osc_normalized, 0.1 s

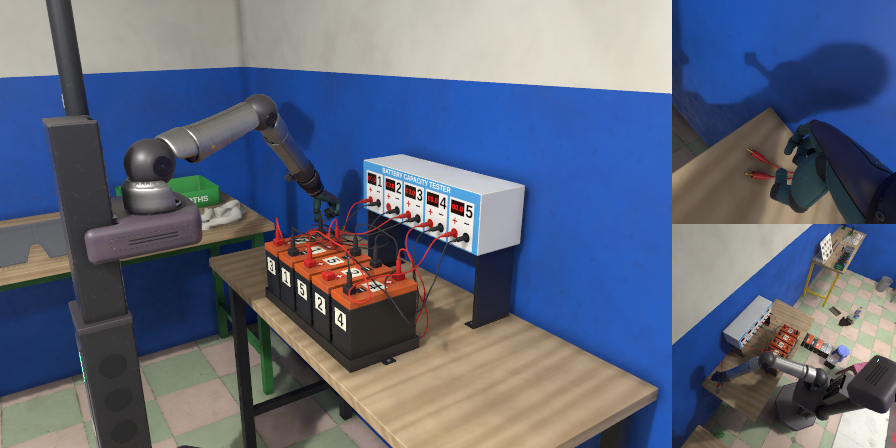R 703 304 895, -2 -5 -100, 96 26 -3, 12, tips 17 28 106, 17 66 108, 7 44 74, -10 40 66, -22 39 60. Base. Camera -217 -1295 1502, 49 81 -32, 85 -52 -2

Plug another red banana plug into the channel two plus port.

[0.008, 0.000, -0.014, 0.021, -0.004, -0.004, 0.76, 0.000, 0.000, 0.000, 0.000, 0.000, 0.000, 0.000, 0.000, 0.000, 0.000, 0.000, 0.000, 0.000, 0.000, 0.000, 0.000, 0.000, 0.000]
